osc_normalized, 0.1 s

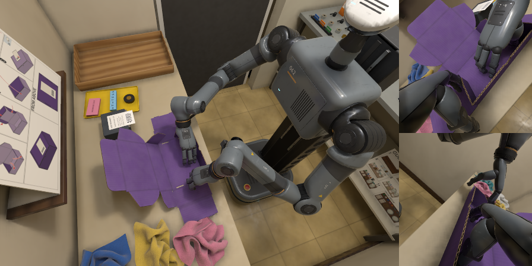R 527 -25 15, 11 3 -99, 0 100 3, 96, tips 16 -13 122, 29 106 123, 6 107 124, -18 107 121. L 500 131 47, -18 3 -98, -97 18 18, 77, tips 17 -1 124, 28 -94 125, 6 -95 125, -17 -94 121. Base. Camera 617 345 857, -17 -46 -87, -96 29 4

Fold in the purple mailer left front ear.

[0.000, 0.000, 0.000, 0.000, 0.000, 0.000, -1.00, 0.000, 0.000, 0.000, 0.000, 0.000, 0.000, 0.000, 0.000, 0.000, 0.000, 0.000, 0.000, -0.003, -0.031, -0.001, -0.011, -0.015, 0.022, 0.05, 0.006, -0.069, -0.005, -0.001, 0.052, 0.002, 0.000, 0.027, 0.000, 0.000, 0.000, 0.000, 0.000, 0.000, 0.000]
